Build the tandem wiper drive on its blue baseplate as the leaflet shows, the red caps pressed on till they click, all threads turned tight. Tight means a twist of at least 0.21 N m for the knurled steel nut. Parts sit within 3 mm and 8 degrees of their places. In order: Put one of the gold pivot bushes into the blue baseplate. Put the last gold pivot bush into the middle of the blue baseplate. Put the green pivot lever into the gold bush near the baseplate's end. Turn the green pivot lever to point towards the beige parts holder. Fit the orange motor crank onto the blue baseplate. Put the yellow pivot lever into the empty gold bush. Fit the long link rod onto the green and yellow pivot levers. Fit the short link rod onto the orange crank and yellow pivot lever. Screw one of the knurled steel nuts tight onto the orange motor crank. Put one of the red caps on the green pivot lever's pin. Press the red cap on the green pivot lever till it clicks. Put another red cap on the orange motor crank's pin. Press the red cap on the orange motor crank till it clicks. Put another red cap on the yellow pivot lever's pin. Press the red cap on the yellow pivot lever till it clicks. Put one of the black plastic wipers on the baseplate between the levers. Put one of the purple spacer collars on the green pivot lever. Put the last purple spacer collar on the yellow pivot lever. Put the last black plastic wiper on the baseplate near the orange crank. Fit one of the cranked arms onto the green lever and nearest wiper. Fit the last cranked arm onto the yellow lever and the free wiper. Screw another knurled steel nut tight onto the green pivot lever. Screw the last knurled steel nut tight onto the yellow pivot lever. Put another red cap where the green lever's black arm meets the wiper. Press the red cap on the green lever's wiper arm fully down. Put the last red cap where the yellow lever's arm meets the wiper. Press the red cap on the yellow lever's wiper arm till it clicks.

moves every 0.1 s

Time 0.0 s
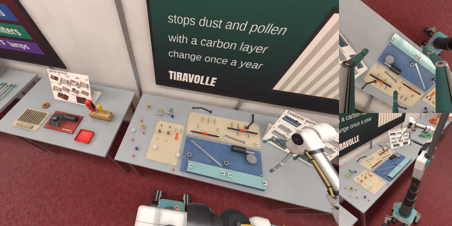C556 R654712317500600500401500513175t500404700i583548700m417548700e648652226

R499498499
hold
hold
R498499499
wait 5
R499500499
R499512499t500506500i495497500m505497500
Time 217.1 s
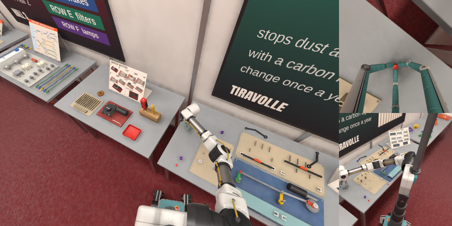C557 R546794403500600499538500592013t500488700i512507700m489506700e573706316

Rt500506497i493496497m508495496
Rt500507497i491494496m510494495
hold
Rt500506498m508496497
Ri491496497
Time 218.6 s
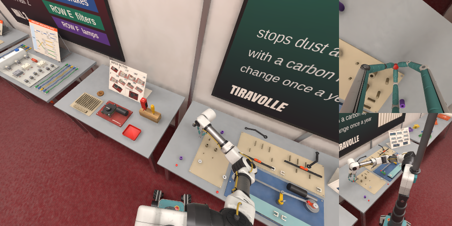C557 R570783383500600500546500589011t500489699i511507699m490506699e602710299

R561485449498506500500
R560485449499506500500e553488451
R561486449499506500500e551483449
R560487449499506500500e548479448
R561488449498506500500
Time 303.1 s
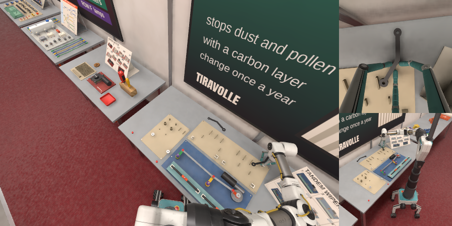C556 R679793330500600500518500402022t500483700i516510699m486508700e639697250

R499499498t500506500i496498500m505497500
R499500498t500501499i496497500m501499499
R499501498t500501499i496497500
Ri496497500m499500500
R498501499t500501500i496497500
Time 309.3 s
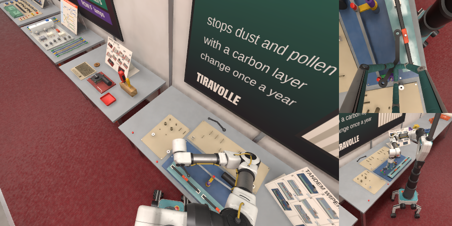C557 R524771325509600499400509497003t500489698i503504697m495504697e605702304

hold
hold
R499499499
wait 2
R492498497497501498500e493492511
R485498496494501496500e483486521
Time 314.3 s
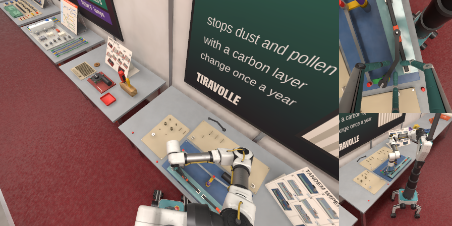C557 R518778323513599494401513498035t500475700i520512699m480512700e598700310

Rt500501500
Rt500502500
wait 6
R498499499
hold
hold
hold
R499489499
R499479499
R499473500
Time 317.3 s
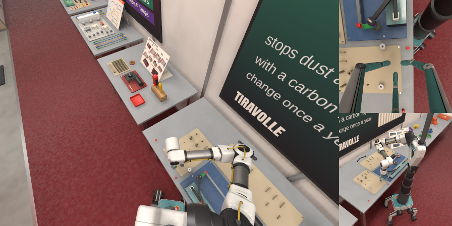C557 R518769322514599494401513498035t500476700i521512699m480512700e601696308

B516511520
hold
hold
hold
hold
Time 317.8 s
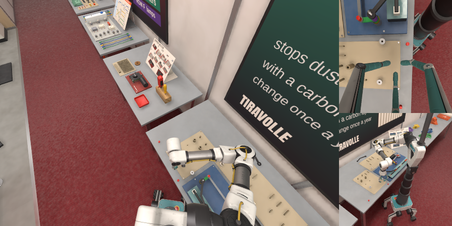C557 R519769323513599494401513498035t500476700i521512699m480512700e600696312

hold
hold
hold
hold
hold
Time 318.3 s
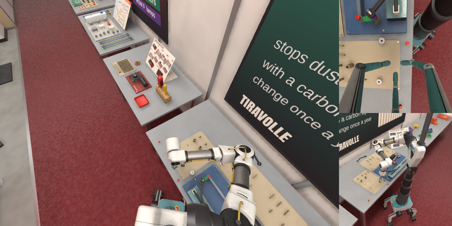C557 R518769323513599494401513498035t500476700i521512699m480512700e599696312

hold
R504490500500502500500
R511483501500506500500e515481500
R528484504501515501500e532474492
R546491507501525501500e547476478
R562498508501533501500
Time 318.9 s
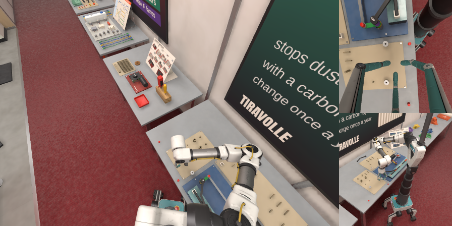C557 R526765324511599493402512512035t500476700i521512699m480512700e608690309

R572501510501538501500
R576503511501541501500
R577503511502542501500
R578503511502542501500
R577504510502541500500
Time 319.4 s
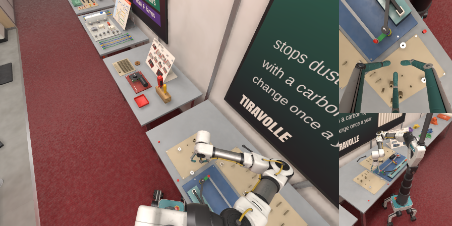C557 R557766329504599490425510565035t500476700i521512699m480512700e630685287

R577505511502541500500
R577506511502541500500
R577507511503542499500
R577508510502542499500
R576510510502541499500
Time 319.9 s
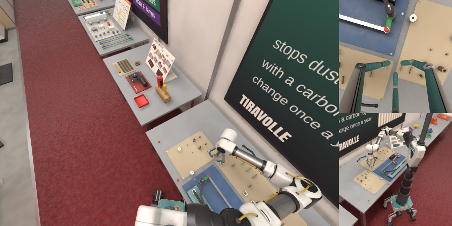C557 R589770334498600492476507597035t500476700i521512699m480512700e642679267

R576511511502541499500
R576513510502540498500
R575513510502540498500
R575515509502540498500
R575515510502540498500
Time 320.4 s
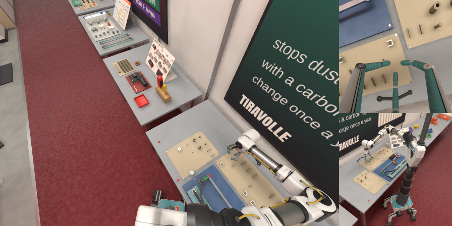C557 R621775339496600496534505594035t500476700i521512699m480512700e645675257

R574517510502540497500e500501499
R574517511502540497500e498504505
R573517510501540497500e496506511
R572517510501540497500
R566515509501536497500
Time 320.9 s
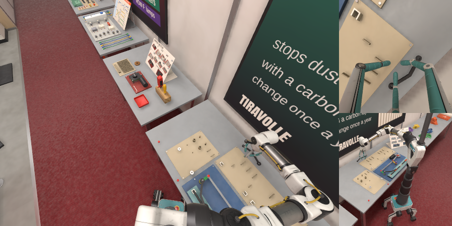C557 R653784344497600499581503559035t500476700i521512699m480512700e644677259

R557513508501532497500
R543509505500524497500
R529506503500517498500
R516502501500509498500
R506500500
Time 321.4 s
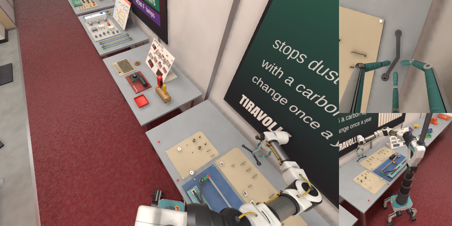C557 R671788347499600499596501528035t500476700i521512699m480512700e641681266

hold
hold
hold
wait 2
R498497499
hold
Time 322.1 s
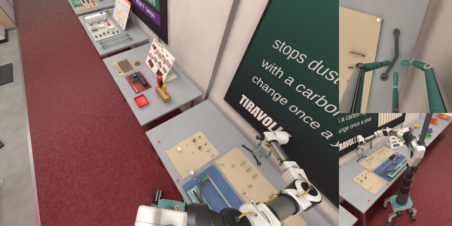C557 R671788347500600499596500527035t500476700i521512699m480512700e641681266

hold
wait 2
R498499499
R498502499
R497504499
R497505499501500500500
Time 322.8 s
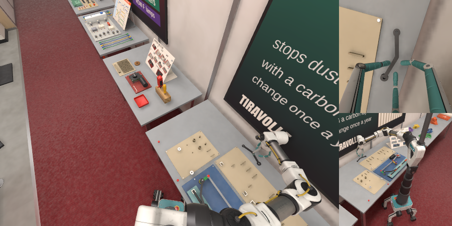C557 R671789347500600499596500527035t500476700i521512699m480512700e641682266

R497505499
R497506499
R497506499
R497506499
R498505499
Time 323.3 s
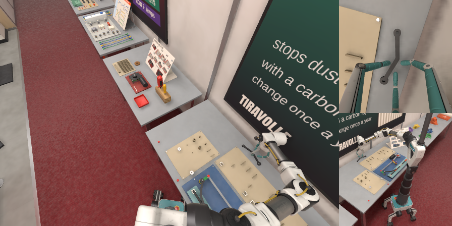C557 R670792347500600500596500527035t500476700i521512699m480512700e640683266

R499505498
R499505499
R499505499
hold
R498498499
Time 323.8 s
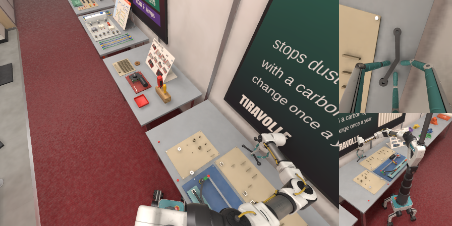C557 R671794347500600500596500527035t500476700i521512699m480512699e640684267

hold
hold
hold
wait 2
Rt500504500i498499500m502498500
R498499499t500506500i496498500m504497500
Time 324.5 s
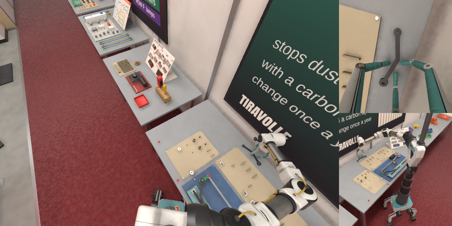C557 R670794347500600500596500527034t500477700i521512699m480512700e640684267

R498500499t500506500
Rt500506500i496498500m505498500
Rt500506500i496498500m504498500
R499501499t500506500m504498500
Rt500506500i496498500m504497500
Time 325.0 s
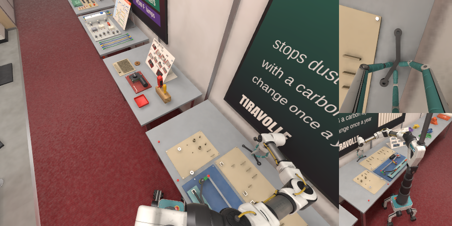C557 R670794347500600500596500527020t500485700i514509699m486509700e640684267

Rt500501499i496497500m504497500
Rt500500499m505497500
Ri496497500m505496499
R498500499i496497500m505497500
Rt500501500i496497500m505497500
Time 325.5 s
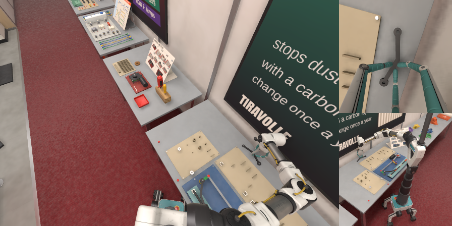C556 R671794347500600500596500527015t500484700i510507700m489506700e640685268

R498501499i496497500m505497500
Ri495496500m505496500
Ri495496499m506496499
R497501499i494496499m506496499
Rt500506498i495496497m506496497
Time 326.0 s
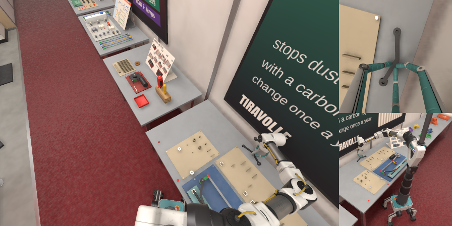C556 R671794347500600500596500527009t500482700i505505700m494505700e640684267

Rt500514495i485490493m515491493
Rt500522492i476485487m524485487
R498500499t500524490i473483485m526483485
Rt500522492i475483486m525484487
Rt500515495i478486489m522486489
Rt500516494i477485488m523486488
Rt500518494i476484487m524485487
Rt500518493i475484486m525484486
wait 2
R499488499
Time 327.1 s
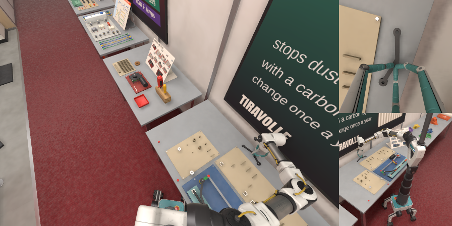C556 R671794348500600500596500527002t500489697i503503699m496503699e640684267

R499473499
R499454499
R498444498
R498448498
R498459499
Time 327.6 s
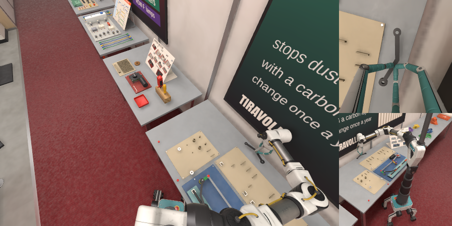C557 R670778347500600501596500527002t500489697i503503699m496503699e643677262

R498475499
hold
hold
hold
hold
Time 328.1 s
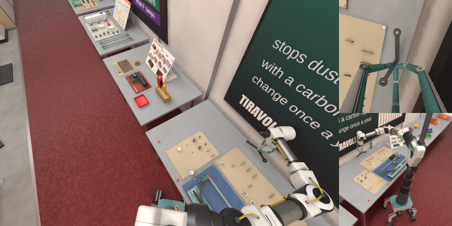C557 R670772347500600500596500527002t500488697i503503699m496503699e644675261

B499503497
B497511488
B494522476
R496495498 B492534463
B490545452
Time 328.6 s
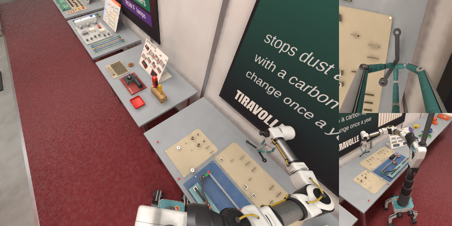C556 R666773347500600500596500527002t500488698i503504699m496503699e641675263

B488554443
B486560436
B486564432
B486564430
B486563431
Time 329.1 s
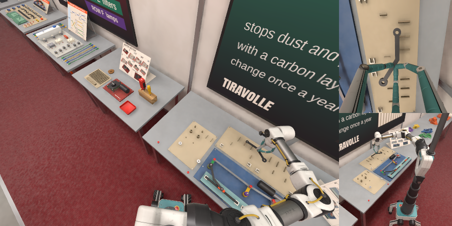C556 R669772348500600500596500527002t500488698i503504699m496503699e646675265

B486559435
B488554441
B490546450
B491536460
B493525472
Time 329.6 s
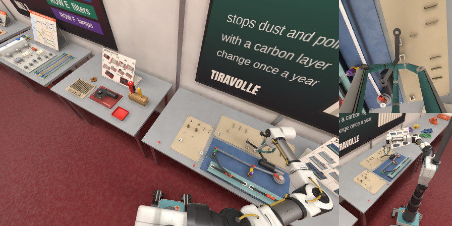C557 R672772347500600500596500527002t500488698i503504699m496504699e648676263

B497513486
hold
hold
hold
hold
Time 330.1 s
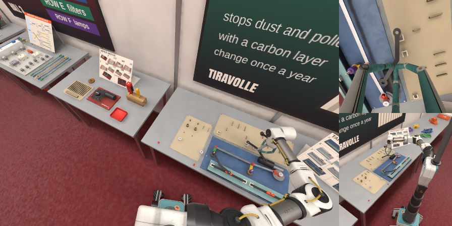C557 R671773347499600500596500527002t500488698i503504699m496504699e644676261

hold
hold
hold
hold
hold
R499497498
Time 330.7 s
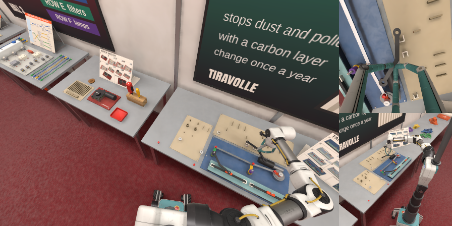C557 R670772347500600500596500527002t500488698i503504699m496504699e644675261

R498490496500497500500
R497482493500492500500
R495481487500480500500
R493486482500466500500
R492492476500455500500
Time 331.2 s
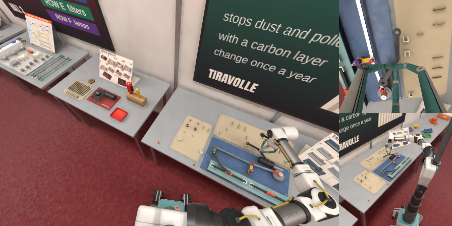C557 R669767344500600500589500545002t500488698i503504699m496504699e646672256

R492495473500450500500
R491495472500448500500
R491496471500447501500
R490497471499447501500
R491497471500447500500
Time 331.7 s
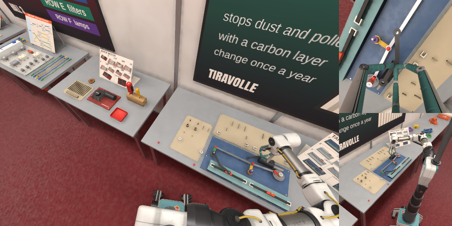C557 R666766333500600500534500594002t500488698i503504699m496504699e648667245

R490498471500447500500
R490498471500447500500
R490499471499447501500
R490499471499446501500
R491500471500446501500
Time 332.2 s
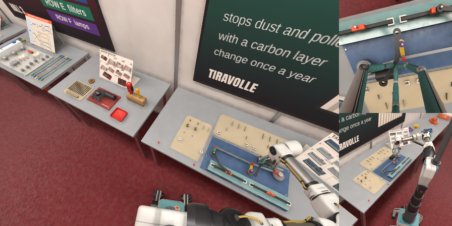C556 R662766321499600500458500591002t500488698i503504699m496504699e649661235

R491500471500447500500
R491501471500447500500
R490502471500447500500
R491502472500447500500
R491502471500447500500e498487482
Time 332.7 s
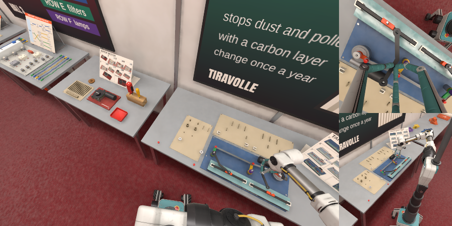C556 R659767309500600500406500535002t500488698i503504699m496504699e648654226

R491502473500450500500e498490482
R491502476500455501500
R493502481500465500500
R495504487500476500500
R497503492500487500500
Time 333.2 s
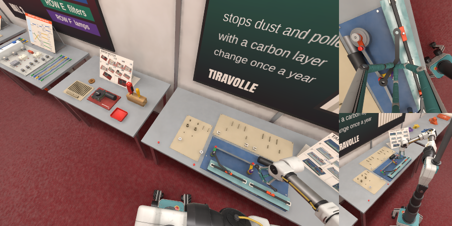C556 R657769300500600500403500476002t500488698i503504699m496504699e647650221

hold
hold
hold
hold
R494498497499500499500
R489498495499500498500
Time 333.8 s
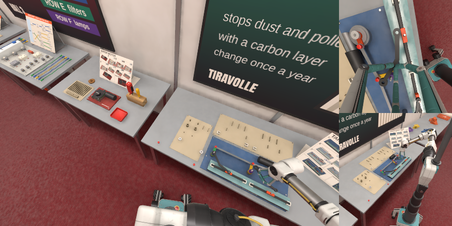C556 R656770299500600499404499471002t500488698i503504699m496504699e647650220

R486499492498500497500
R485499491498501496500
R488501492498501497500
R491503494498501498500
hold
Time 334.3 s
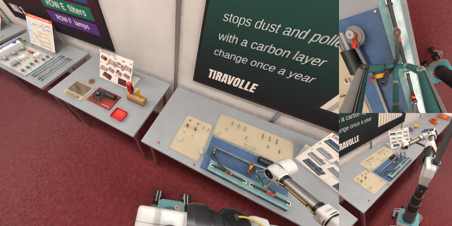C556 R652771296504600497404503472002t500488698i503504699m496504699e647650220

hold
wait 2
R498499500
R498501500
R497503499
R498505499
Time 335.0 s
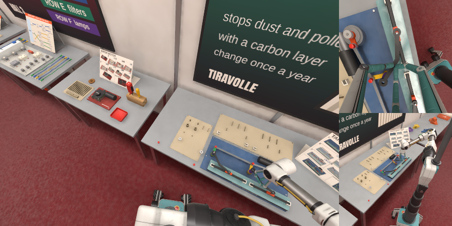C556 R651772296504600496404503472002t500488698i503504699m496504699e647650221

R498505499
R499505499
R499505498
R499504498
R499503497
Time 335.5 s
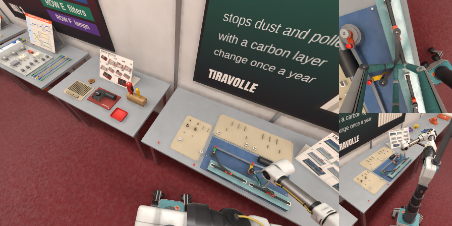C556 R651775296504600496404503472002t500488698i503504699m496504699e648651222

R499501498
hold
hold
R499499499
R500500498502499501500
R501502497504499502500
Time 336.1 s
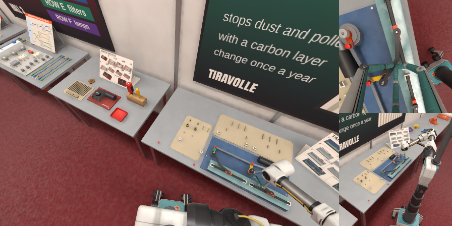C556 R651776296503600497404502472002t500488698i503504699m496504699e648651221

R501503497504499502500
R500504498
R499504499502499501500
R499505499
hold
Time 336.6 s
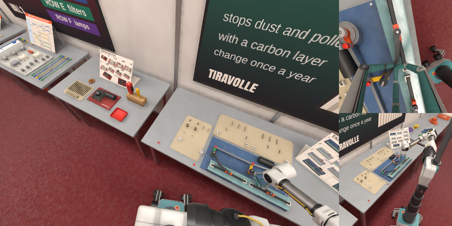C556 R652778295501600501404501471002t500488698i503504699m496504699e647650220

R498501499500500500500
hold
hold
hold
R499500499i476484486m525485486
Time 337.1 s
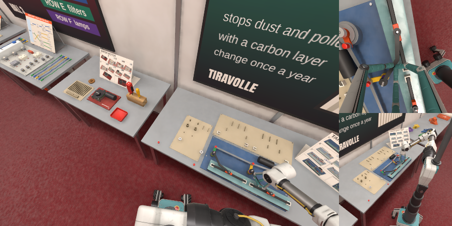C556 R652778296501600500404501471002t500488698i503504699m496504699e647650221

Rt500512496i485490491m515490491
Rt500498500i503500498m498500498
Rt500489502i516507501m485507501
Rt500487502i517508502m484508502
Rt500486503
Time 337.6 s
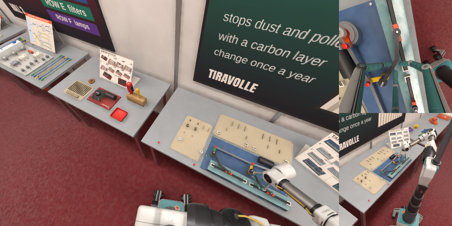C556 R652778295501600500404501471030t500477699i518510699m482510699e648650221

hold
Rt500499500
Rt500502500
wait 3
R495487501t500498500i502501500m498501500
R490477505500499500500
R475473515500495500500
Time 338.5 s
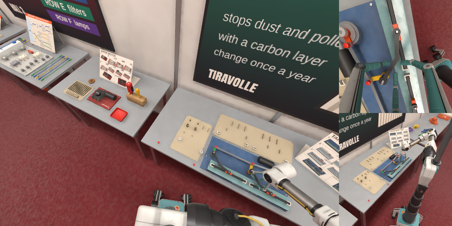C556 R650775296501600500404501471038t500474700i522512700m478512700e647649220

R460477525500490500500
R446483534500487500500
R439487539500485500500
R436490541500485500500
R435491542500485501500
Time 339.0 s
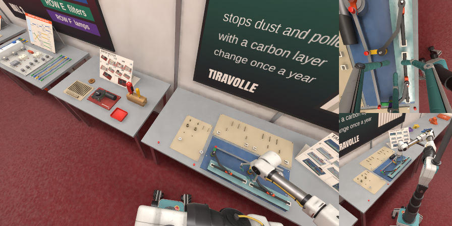C556 R630768310501600501411501454039t500474700i522513700m478513700e649656228

R435493542500485501500
R435494542500485500500
R435497542500485500500
R435498541500485500500e488538557
R435500541500485500500e484534560
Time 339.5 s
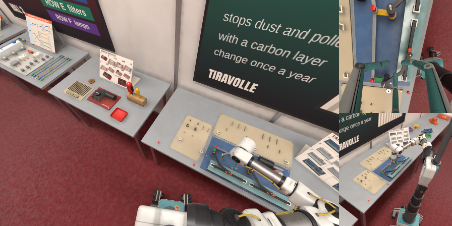C556 R603767327500600500423501436039t500474700i522513700m478513700e647673250

R435502541500484500500
R435503542500484500500
R435505541500485501500
R438508539500485500500
R444514535500486500500
